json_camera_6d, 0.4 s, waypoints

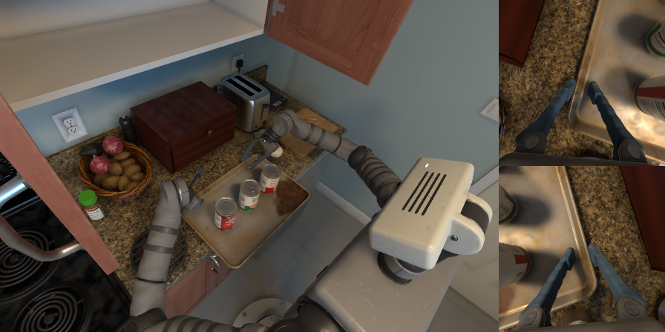R -9 -16 1124, -60 63 48, -58 -76 27, 28. L -205 124 970, 3 18 98, 75 64 -14, 28. Camera 1768, 12 -66 -75
{"right": {"position": [-0.009, -0.016, 1.124], "rotation": [-0.542, 0.117, -0.832, -0.585, -0.764, 0.274], "gripper": 0.028}, "left": {"position": [-0.205, 0.124, 0.970], "rotation": [0.659, -0.743, 0.114, 0.751, 0.644, -0.143], "gripper": 0.028}}

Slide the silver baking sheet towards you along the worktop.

{"right": {"position": [-0.004, -0.019, 1.117], "rotation": [-0.541, 0.110, -0.834, -0.588, -0.758, 0.282], "gripper": 0.028}, "left": {"position": [-0.202, 0.122, 0.961], "rotation": [0.662, -0.740, 0.118, 0.749, 0.646, -0.148], "gripper": 0.028}}
